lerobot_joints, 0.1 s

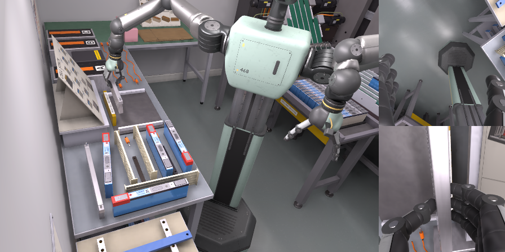R joints 72 129 -103 96 -56 7 103, 84 -728 205, 7 -6 -100, 71 -70 9, 14, tips 0 -15 144, 23 17 146, 0 17 146, -23 16 146. L joints 151 44 -131 125 -73 37 -109, 422 244 468, 0 0 -100, 0 -100 0, 126, tips 0 76 145, 23 -74 147, 0 -74 147, -23 -74 147. Torso joints 925. Base. Camera 1231 68 1039, -75 -22 -62, -37 92 12
{"right_j1.pos": 72.3, "right_j2.pos": 128.9, "right_j3.pos": -103.2, "right_j4.pos": 96.3, "right_j5.pos": -56.5, "right_j6.pos": 7.1, "right_j7.pos": 103.3, "right_grip.pos": 11, "right_thumb_x.pos": 0.0, "right_thumb_y.pos": -15.0, "right_thumb_z.pos": 144.1, "right_index_x.pos": 23.0, "right_index_y.pos": 16.7, "right_index_z.pos": 145.9, "right_middle_x.pos": 0.0, "right_middle_y.pos": 16.5, "right_middle_z.pos": 146.0, "right_ring_x.pos": -23.0, "right_ring_y.pos": 16.2, "right_ring_z.pos": 146.3, "left_j1.pos": 150.6, "left_j2.pos": 44.1, "left_j3.pos": -130.6, "left_j4.pos": 124.5, "left_j5.pos": -72.7, "left_j6.pos": 36.6, "left_j7.pos": -109.2, "left_grip.pos": 100, "left_thumb_x.pos": 0.0, "left_thumb_y.pos": 75.7, "left_thumb_z.pos": 144.9, "left_index_x.pos": 23.0, "left_index_y.pos": -74.1, "left_index_z.pos": 146.5, "left_middle_x.pos": 0.0, "left_middle_y.pos": -74.1, "left_middle_z.pos": 146.5, "left_ring_x.pos": -23.0, "left_ring_y.pos": -74.1, "left_ring_z.pos": 146.5, "t1.pos": 924.6, "forward.pos": 0.0, "left.pos": 0.0, "turn_left.pos": 0.0}

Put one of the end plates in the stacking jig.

{"right_j1.pos": 77.4, "right_j2.pos": 126.6, "right_j3.pos": -111.5, "right_j4.pos": 93.7, "right_j5.pos": -52.3, "right_j6.pos": 4.2, "right_j7.pos": 101.8, "right_grip.pos": 0, "right_thumb_x.pos": 0.0, "right_thumb_y.pos": 15.4, "right_thumb_z.pos": 125.5, "right_index_x.pos": 23.0, "right_index_y.pos": 0.3, "right_index_z.pos": 139.2, "right_middle_x.pos": 0.0, "right_middle_y.pos": 0.3, "right_middle_z.pos": 139.2, "right_ring_x.pos": -23.0, "right_ring_y.pos": -2.2, "right_ring_z.pos": 138.7, "left_j1.pos": 150.2, "left_j2.pos": 44.4, "left_j3.pos": -130.9, "left_j4.pos": 124.8, "left_j5.pos": -72.4, "left_j6.pos": 35.9, "left_j7.pos": -109.1, "left_grip.pos": 100, "left_thumb_x.pos": 0.0, "left_thumb_y.pos": 75.8, "left_thumb_z.pos": 144.9, "left_index_x.pos": 23.0, "left_index_y.pos": -74.1, "left_index_z.pos": 146.5, "left_middle_x.pos": 0.0, "left_middle_y.pos": -74.1, "left_middle_z.pos": 146.5, "left_ring_x.pos": -23.0, "left_ring_y.pos": -74.1, "left_ring_z.pos": 146.5, "t1.pos": 929.0, "forward.pos": 0.0, "left.pos": 0.1, "turn_left.pos": 0.0}
